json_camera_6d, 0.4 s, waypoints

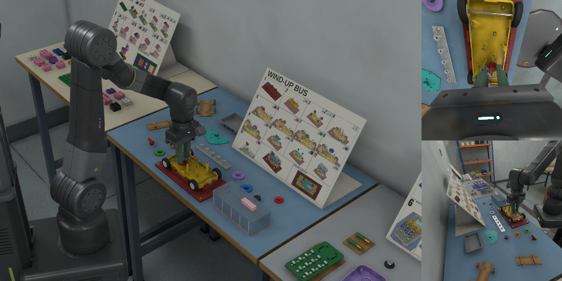R -89 54 1892, -1 82 57, -67 42 -61, 21. Base. Camera 1980, 0 -82 -57
{"arm": {"position": [-0.089, 0.054, 1.892], "rotation": [0.740, 0.385, -0.551, -0.673, 0.416, -0.612], "gripper": 0.021}, "base": [0.000, 0.000, 0.000]}

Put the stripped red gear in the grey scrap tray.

{"arm": {"position": [-0.089, 0.057, 1.894], "rotation": [0.746, 0.381, -0.546, -0.666, 0.418, -0.617], "gripper": 0.000}, "base": [0.000, 0.000, 0.000]}
